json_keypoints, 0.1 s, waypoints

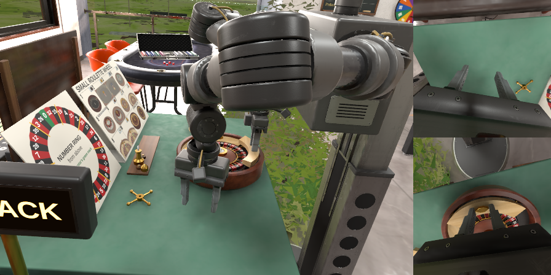R 232 -32 95, 0 0 -100, -2 100 0, 31. L 398 322 117, 0 0 -100, 96 -26 0, 60. Base. Camera 387 861 557, 1 -89 -45, -100 -4 6
{"right": {"points": [231.3, -31.0, 214.7, 232.4, -56.9, 94.8, 231.2, -6.2, 94.6]}, "left": {"points": [397.4, 322.1, 237.3, 436.2, 311.2, 117.4, 359.1, 332.2, 117.2]}, "base": [0.0, 0.0, 0.000]}

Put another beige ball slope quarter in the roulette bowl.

{"right": {"points": [229.4, -31.9, 202.6, 229.6, -42.1, 82.6, 228.8, -21.7, 82.6]}, "left": {"points": [397.6, 321.5, 237.5, 436.4, 310.7, 117.6, 359.3, 331.7, 117.4]}}
